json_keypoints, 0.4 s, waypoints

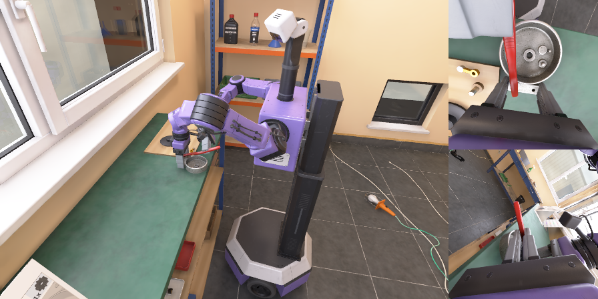R 345 147 889, -29 94 -18, 29 26 92, 8. L 435 197 843, 0 0 -100, -11 99 0, 57. Base. Camera 19 1017 1528, 22 -79 -57, -96 -28 2
{"right": {"points": [379.5, 33.8, 910.4, 341.1, 143.1, 876.2, 349.3, 150.4, 902.0]}, "left": {"points": [435.4, 196.4, 963.4, 431.0, 235.1, 843.5, 439.8, 158.2, 843.4]}, "base": [0.0, 0.0, 0.000]}

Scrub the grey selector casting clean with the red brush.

{"right": {"points": [383.3, 45.9, 908.7, 345.5, 156.0, 877.7, 351.6, 161.4, 896.0]}, "left": {"points": [436.0, 196.9, 962.2, 432.0, 230.3, 842.2, 439.6, 163.6, 842.1]}}
